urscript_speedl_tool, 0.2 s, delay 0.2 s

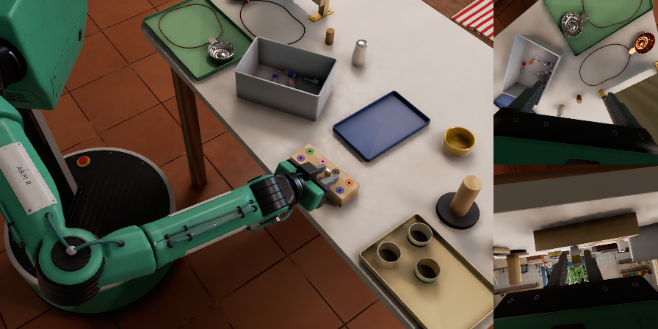R 154 946 676, 65 47 59, -67 0 74, 29. L 40 731 1145, 0 100 0, 11 0 99, 110. Camera 1003, -2 80 60, 100 2 0

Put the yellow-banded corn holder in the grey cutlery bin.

speedl(in_tool([0.000, 0.001, 0.001, 0.02, 0.00, 0.01]), a=5) # right
rq_move(189) # right
speedl(in_tool([0.000, 0.001, 0.000, 0.00, 0.00, 0.00]), a=5) # left
rq_move(0) # left
